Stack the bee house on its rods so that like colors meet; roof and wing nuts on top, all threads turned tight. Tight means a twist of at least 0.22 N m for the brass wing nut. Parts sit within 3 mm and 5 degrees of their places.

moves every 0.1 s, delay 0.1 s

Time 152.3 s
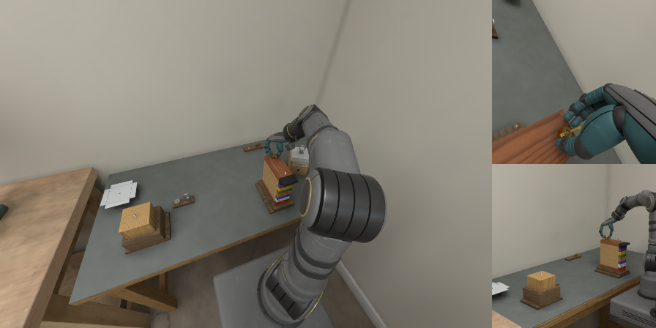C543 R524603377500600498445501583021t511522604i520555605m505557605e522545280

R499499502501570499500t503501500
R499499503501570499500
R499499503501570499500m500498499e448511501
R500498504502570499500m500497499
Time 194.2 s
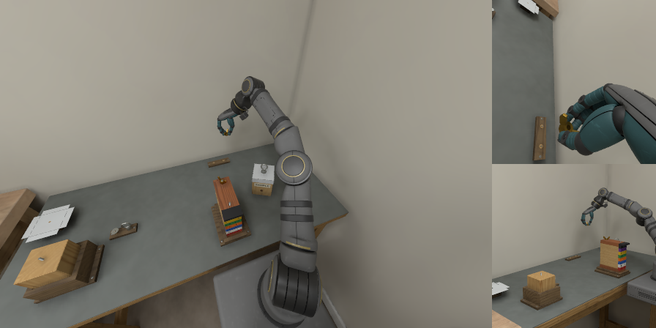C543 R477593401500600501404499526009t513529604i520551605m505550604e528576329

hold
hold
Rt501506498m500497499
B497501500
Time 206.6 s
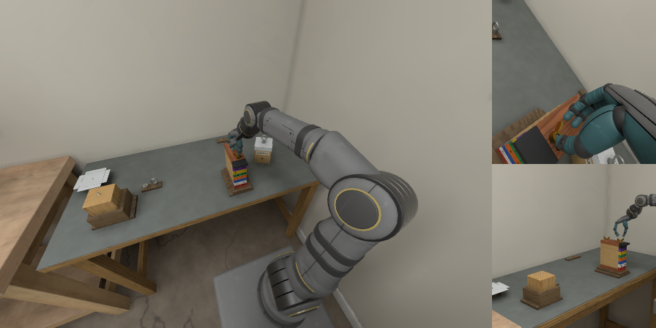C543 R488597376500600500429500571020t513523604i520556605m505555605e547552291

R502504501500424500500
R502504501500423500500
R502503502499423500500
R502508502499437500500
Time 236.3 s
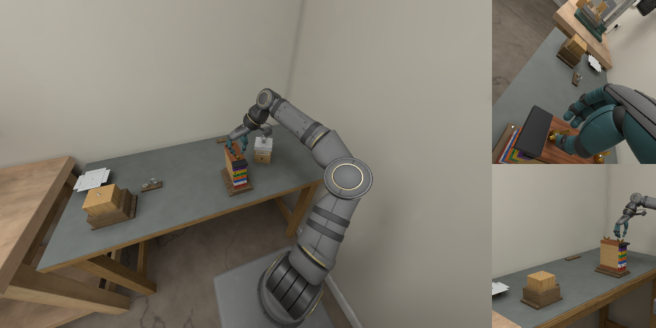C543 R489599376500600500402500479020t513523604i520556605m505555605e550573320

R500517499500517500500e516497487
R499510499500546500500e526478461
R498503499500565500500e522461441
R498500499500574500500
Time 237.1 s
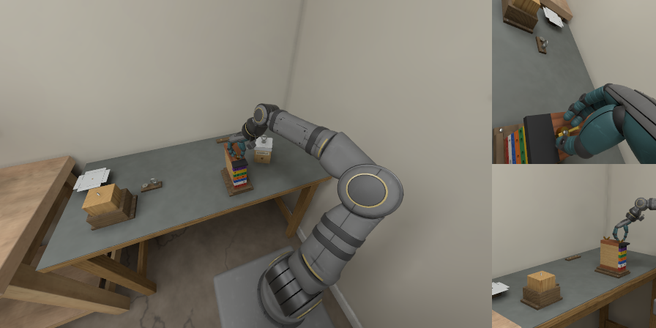C543 R488602376501600500426500568021t512522605i520556605m505557605e544551289

R498506503500578500500
R499508504499578500500t502501500m500498499
R500505505500578500500m500498500
R501501505501579500500m500497500
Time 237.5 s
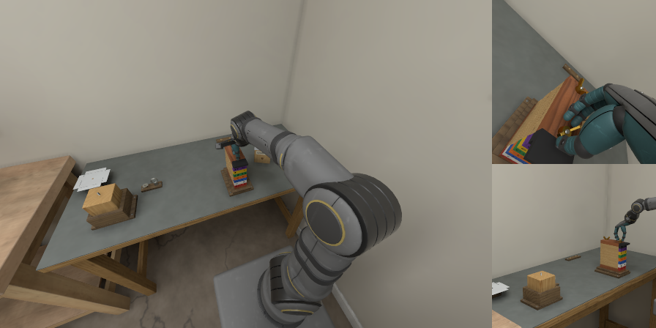C543 R487603376501600499500501600021t512523605i520556605m506557605e522546282

R501499504502579500500
R501499503502579500500
R501499502502578500500t501502500
R501500502501573499500m499499499
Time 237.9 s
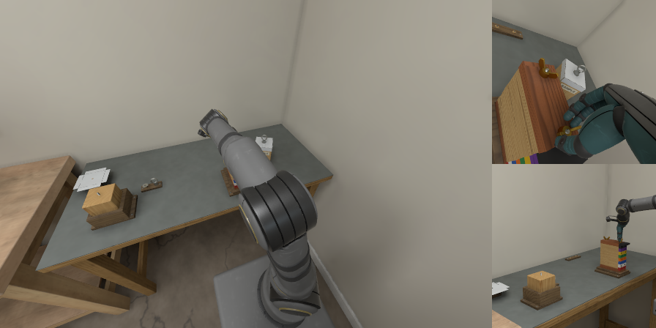C543 R488603378500600500576501566020t513522605i520556605m506555606e497552287

R500501501500553499500e459537538
R500502500499531499500t500502499
hold
hold
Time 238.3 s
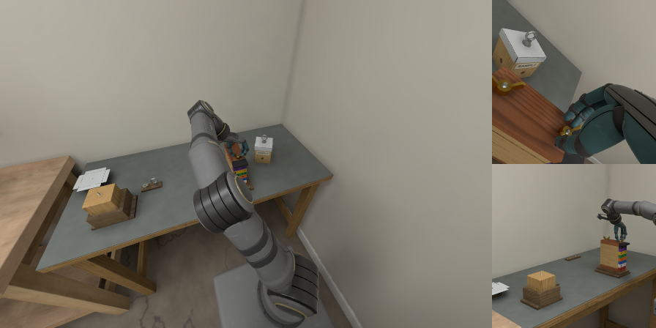C543 R488603378500600500599500515020t513523604i520556605m505556605e486562297

hold
hold
hold
R500500500500489500500
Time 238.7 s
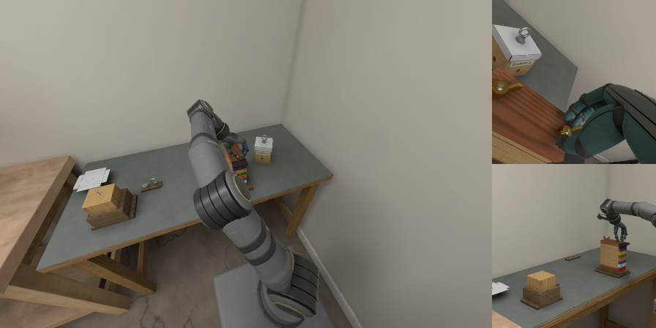C543 R488603378500600500599500513019t513524604i520556605m505556605e486562297

R500498500500479501500
R500490500500472501500t501500500
R500483499500469500500t500499500
R500483500500459500500e538471473
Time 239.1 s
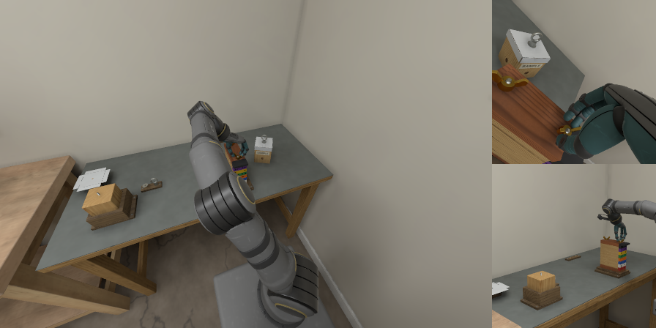C543 R488602378500600500594500533019t513524604i520556605m505555605e490557291

R500488499500446500500t499501500i500498500m500498500e557467471
R500495499500436500500t500503500m500499500e575467474
R500499498500430500500t501512497i499494498m500495498
R500501498500429500500t500501500i500499500m501500500
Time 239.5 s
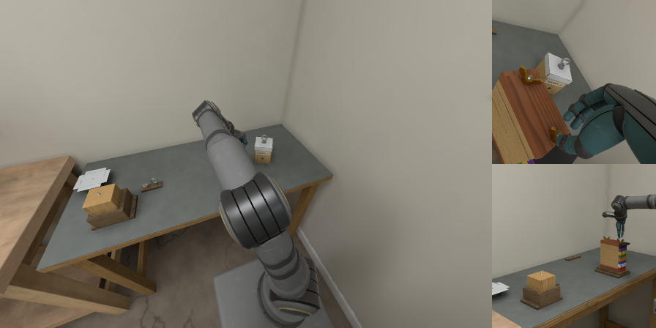C543 R488598377500600500562500578016t513525604i520554605m505553605e509547283

R499501498500428501500t500507498i499495499m500496499
R500500498500429501500t499495502i500502501m500502502
R501499499501429501500m500502501
R502498499501429500500
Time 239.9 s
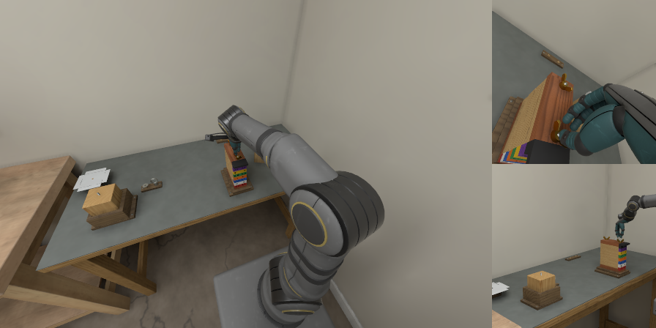C543 R487599376500600499490501600010t513529604i520551605m505552605e532546283

R503500500501429500500
R503502500500428500500
R503503501500428500500
R502503501500428500500
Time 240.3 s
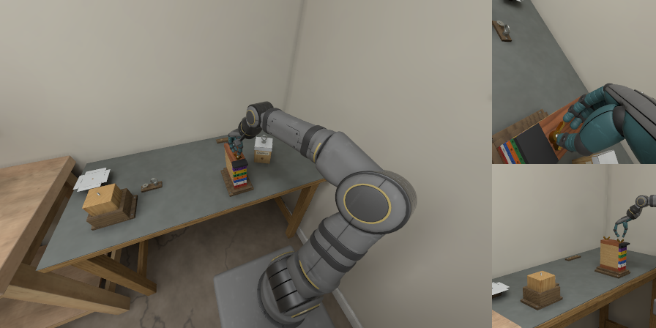C543 R488598376500600500418500557015t512526605i520553605m505554605e553557298

R502503501500428500500
R502502502500428500500
R502504502499432500500
R501511501499453500500
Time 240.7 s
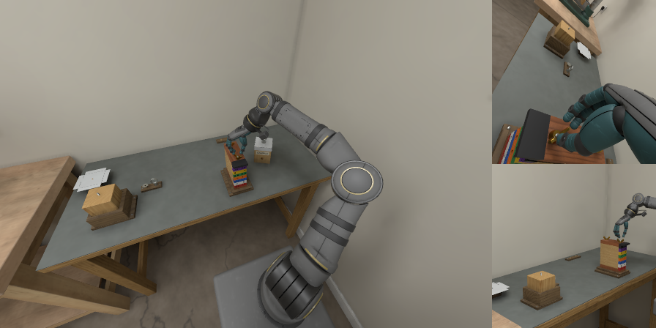C543 R489598376500600500401500484015t512525605i520553605m505554605e552573319

R501518500500480500500
R500516499500517500500
R500509499501546500500
R499503499500565500500e527462443
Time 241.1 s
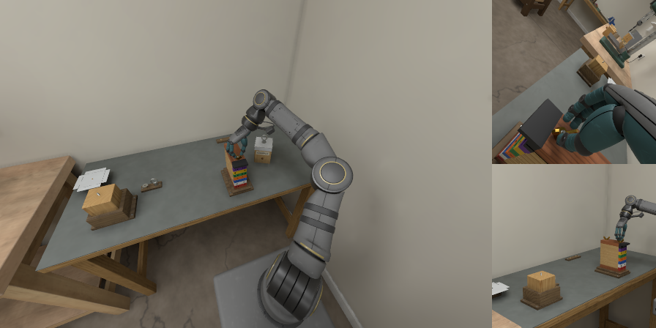C543 R489603376500600500402500482016t512525605i520553605m505554605e553574319

R498501499500574500500m500499500
R498500500500577501500
R498500500500578501500t502501500
R498500501501578501500m500497499
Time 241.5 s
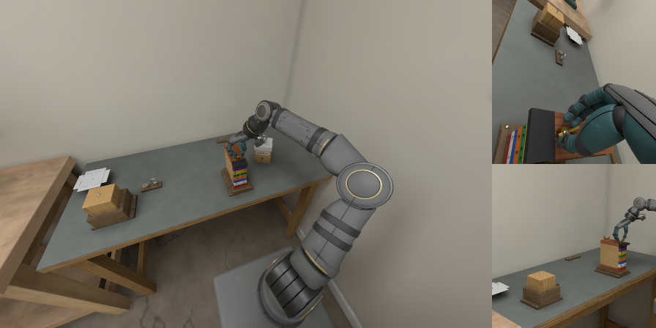C543 R488603376501600500412501548017t510524605i520553605m506555606e553557298

R498502502500579501500t504502499m499496499
R498504503500579500500m499495498
R499506504500578500500
R499505504500578500500t505503499m499494497
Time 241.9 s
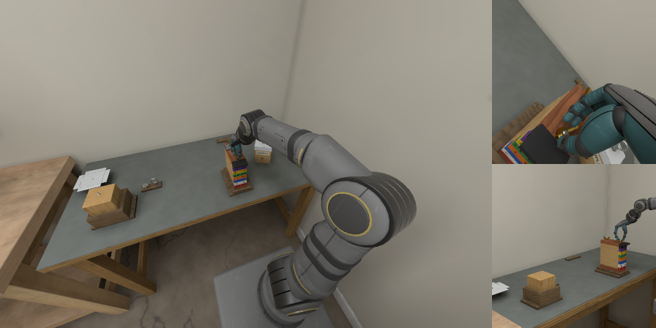C543 R488602376500600499477501597018t510524604i520553605m506556606e529546282

R501504504501578500500m499494498
R501502503501579499500t503504500i500498500m499496499
R502501503501579499500t503510498i500496499m499495499e412527521
R501501502501579499500t503516495i499493497m499492497
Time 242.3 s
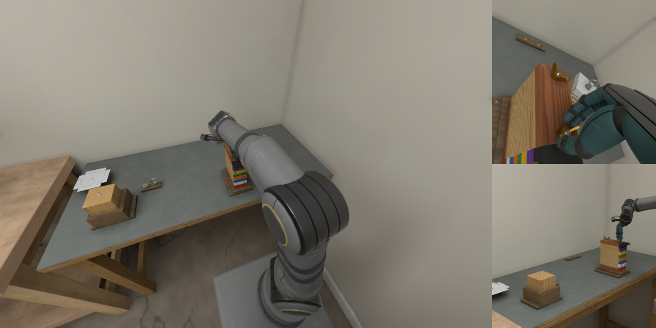C543 R488603378499600499557501582018t511524604i520552605m506555605e504549284

R501502501500576500500t504516495i499494498
R500503500500562500500t504513496i499497499m499491497e454541543
R500502499499545500500t505511497i500500501m499492497
R501502499499530500500t505510498i500501501
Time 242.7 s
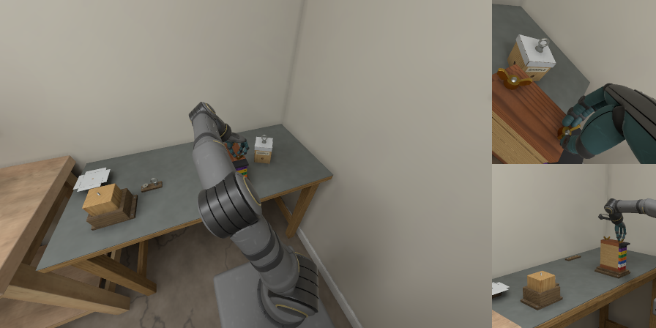C543 R488603378500600501599500515012t508527603i519546603m506556605e487561296

R501501499499521500500t506508498i500502500m499493498
R500501499499513500500t506507499i500502500
R500501499t505505500i501502501m499494499
Ri501502501
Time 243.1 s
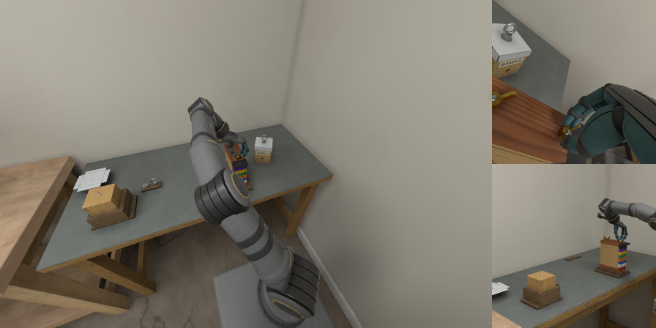C543 R488603378501600500600499497013t508526604i519549604m506556605e485565301

Rt505505499m499495499
Rt505504499i500501500
Rt505503499i500502500m499496499
R499501499500495501500t505502500m499497499
R499501499500485501500t505502500
R499496499500476501500t505505500m499496499
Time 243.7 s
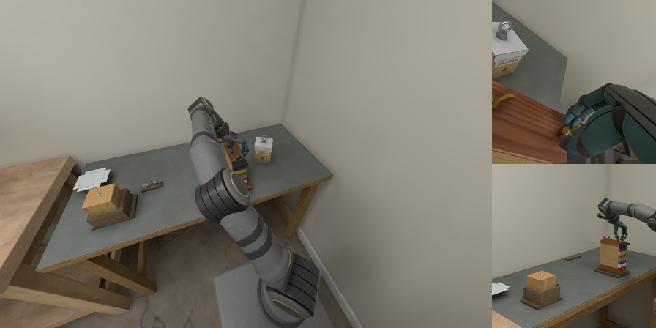C543 R489603378500600500600500498015t508525604i520551605m506555605e485564300

R498487499500471500500t505507499i500498500m499495499e514478475
R498482499500463500500t504507499i500496500m499494499e524472471
R499484499500450500500t502505499i500497500e540465464
R500491498500437500500t502501500i500501500m500499500e557461461
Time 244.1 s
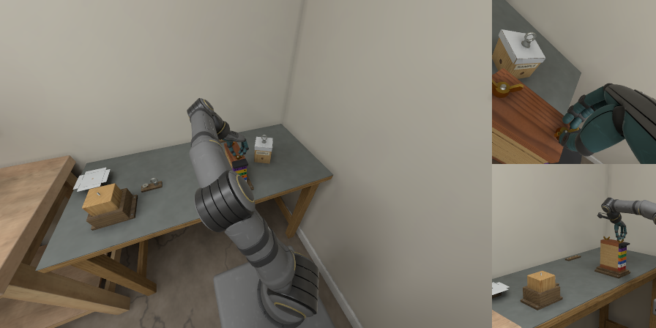C543 R488599378500600500593500537005t512531603i520549605m505550604e491556292

R500497498500429500500t500494501i500505501m500503501e574463466
R499500498500426500500
R499501498500425500500
R499501498500425500500i500501500e579492493
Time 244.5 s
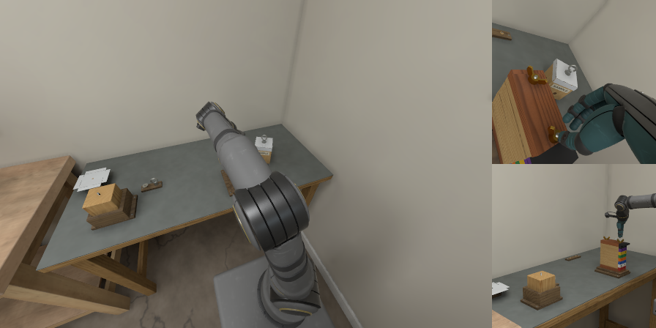C543 R488598377500600500550500587013t512527604i520553606m505553605e515546282

R500501498500425500500
R501499498501425500500
R502498499501425500500
R503499500501425501500
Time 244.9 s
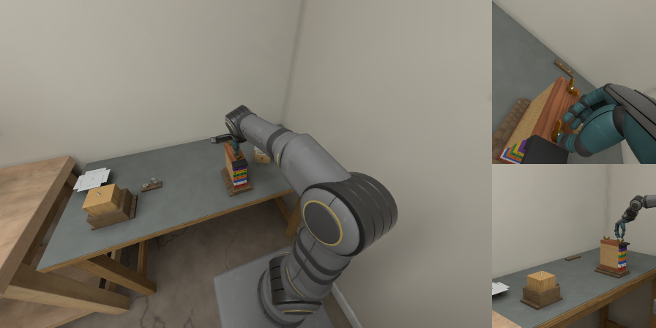C543 R487598376500600499472501596015t512526604i520553605m505553605e536547284

R503501501500424500500
R503503501500424500500
R502504501500424500500
R502504501500424500500
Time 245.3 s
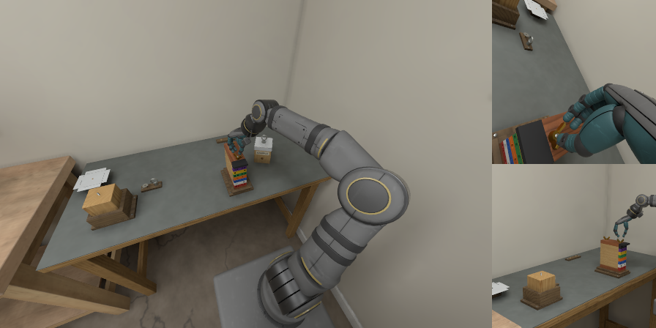C543 R488598376501600500411500546015t512526604i520553605m505553605e554561303

R502503502500424500500
R502507502499438500500
R501516501499463500500
R500518500500494500500
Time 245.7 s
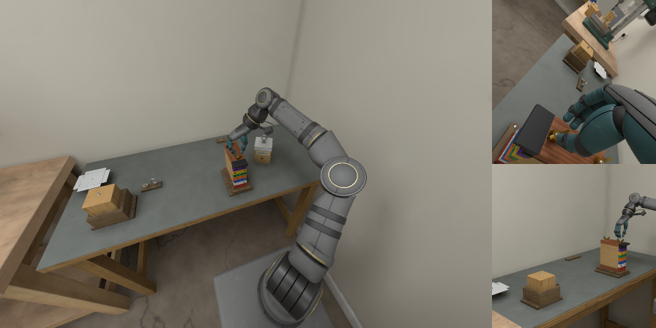C543 R489600376500600500405500468015t512526604i520553605m505553605e549574322

R500513499500523500500e521493481
R500506499500543500500e527479464
R499502499500554500500e522469453
R499501500500558500500
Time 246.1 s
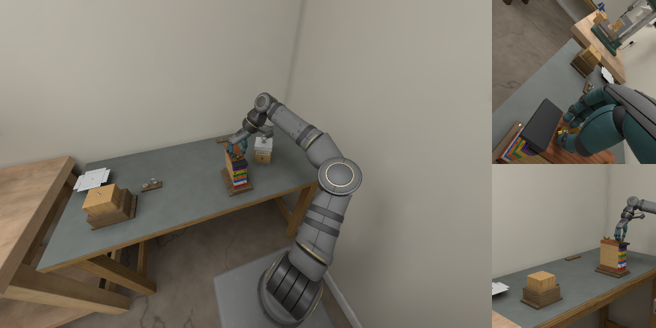C543 R489603376500600500400500491017t511525604i520554605m506555606e555570314

R498501501500559500500t503501500
R499501501500554501500t506502501m499497499
R499502501500544501500t508503501m499496499
R500502501500533501500t510504500m499496498
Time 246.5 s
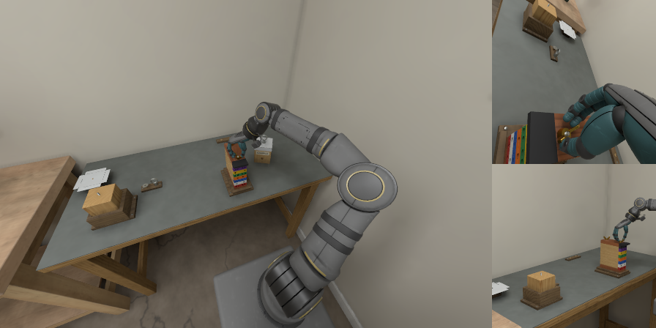C543 R488603376500600500413500549019t506523605i520554605m506556606e553557298

R500502502500524500500t511504500m499495498
R500501501500517500500t512504499m498495498
R500501501t512504499m498494498
Rt512504499
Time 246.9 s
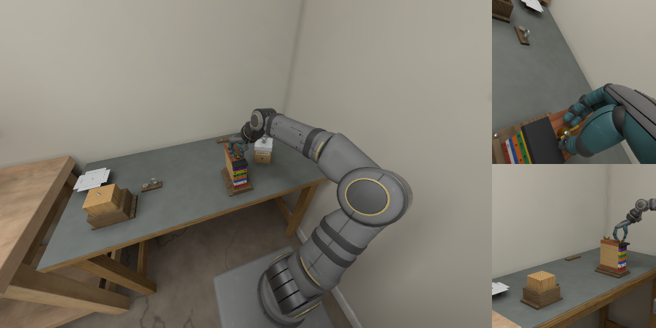C543 R488603376500600500429500570018t509524604i520554605m506556606e548553292

Rt512504499m499493498
Rm499493498
Rt511505499m499493498
R500500500500503499500m499493498
R500500500500518499500t511505499m499492498
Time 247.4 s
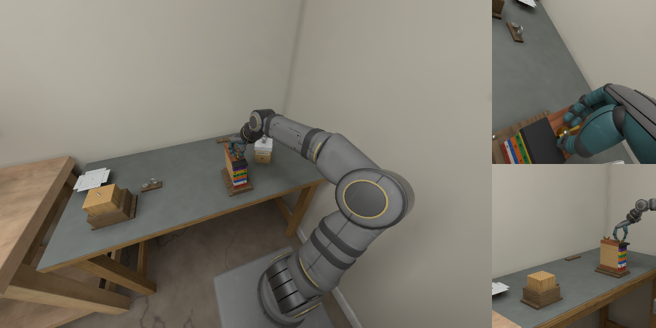C543 R488603376500600500430500572018t511524604i520554605m506555606e547552292

R499500500500532500500t512506499
R499501500500531500500m498491497
R500501500500521500500
Rt517507499m497489496
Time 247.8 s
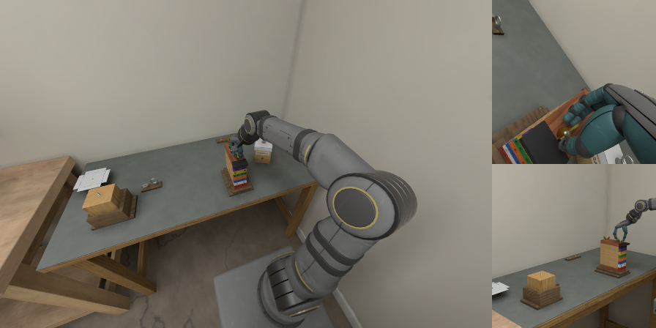C543 R488603376500600500451500587019t506523604i520554605m507556606e538548285

R502501501t520508499
Rt522508498m497488495
Rt523509498
R502500501500491500500t525504498i500505500m497493495
R502499500500469500500t526501498i500507500m497496496
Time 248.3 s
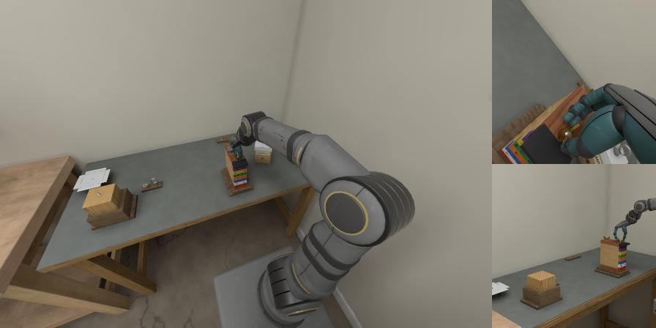C543 R488603376500600500454500589019t505523604i520554605m507556606e538548285

R503500500500448500500t527500497m496496496
R503500500500433499500t526500497m496496496
R502501500500428500500t521501497m497496497
R502503501500426499500t502499500m498499499
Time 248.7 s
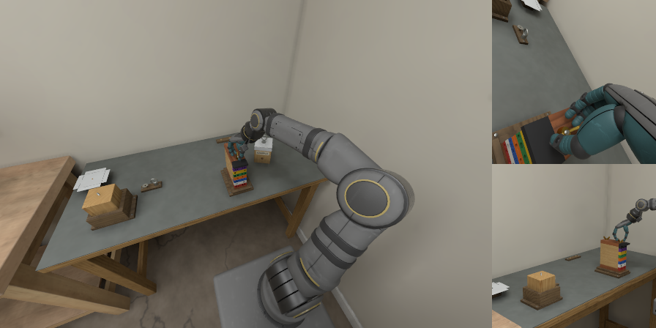C543 R488602376500600501415500553023t530522602i520560605m503555602e554559300

R502504502499437500500t487496503m499501500
R501504501499458500500t484496503m501505503
Rt487497502m503506503
Rt491499500
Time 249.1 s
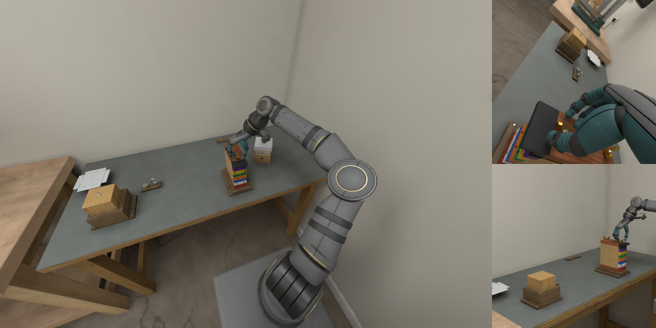C543 R489604376500600500400500491029t518518605i520560605m503558604e554571316

hold
hold
R500490500
R501480498t500498500i500503500m500503500
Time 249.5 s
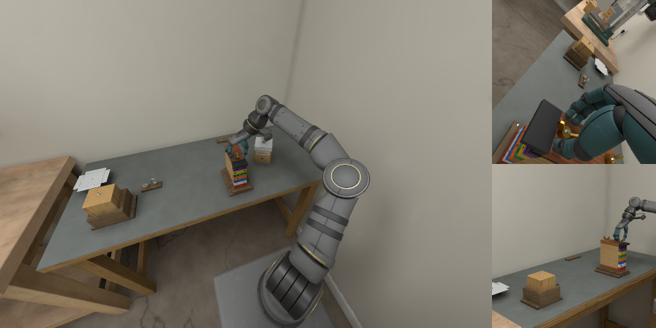C543 R489604376500600500401500489030t513518604i520560605m505560605e554571316

R504469490t500493500i500507500m500507500e499493493
R508465481
R512464469
R515466462
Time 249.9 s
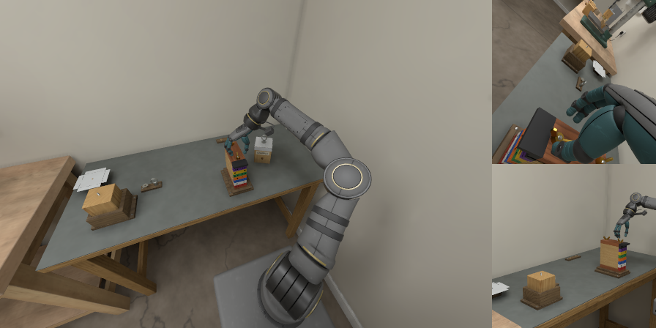C543 R490595373500600500401500489042t513512604i520566605m505566605e555568313

R514471462
R512477468
R508486479
hold
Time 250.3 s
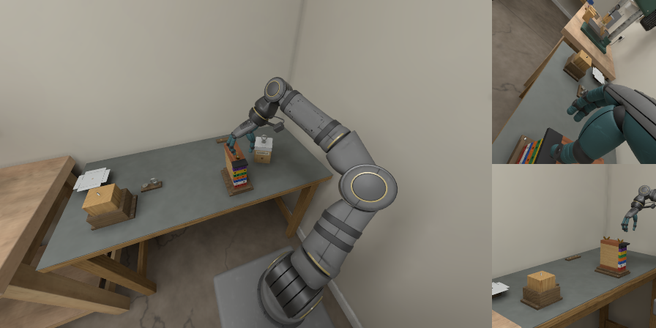C543 R494585361500600500401500490043t513511604i520567605m505567605e559564304

hold
hold
hold
hold
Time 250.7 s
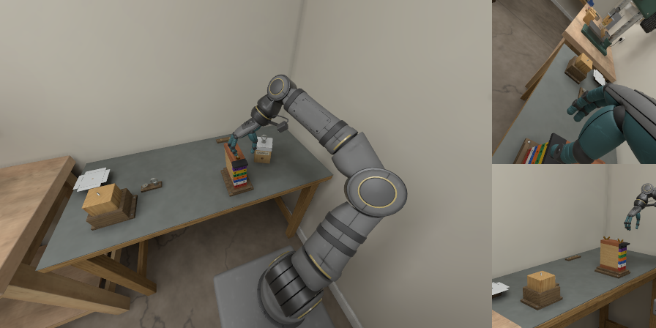C543 R495585360500600500401500489043t513511604i520567605m505567605e559564303

hold
hold
R500500501
hold
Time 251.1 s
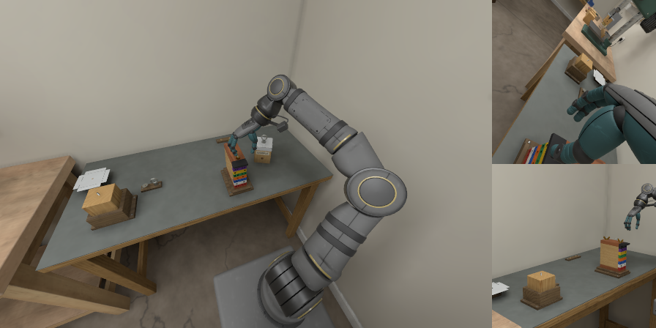C543 R495585360500600500401500489043t513511604i520567605m505567605e559564303

hold
hold
hold
hold
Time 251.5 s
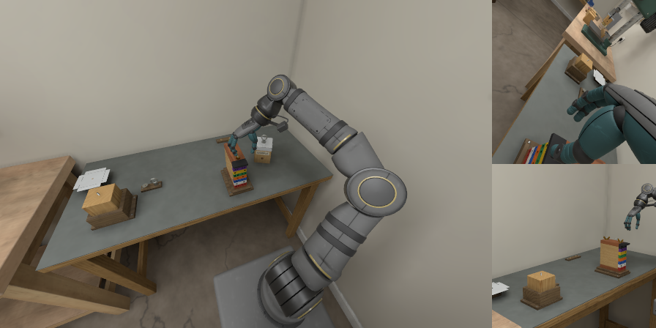C543 R495585360500600500401500489043t513511604i520567605m505567605e559564303

done
